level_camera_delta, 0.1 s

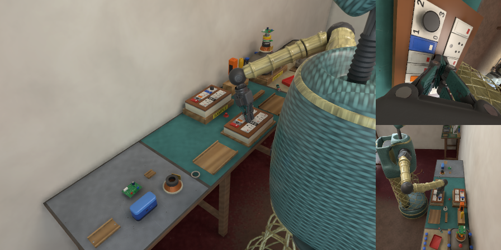R 273 865 1168, 28 93 -25, 68 -38 -63, 0. Camera 933, -3 61 79, 100 6 0

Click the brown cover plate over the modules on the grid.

R498500500501500501500
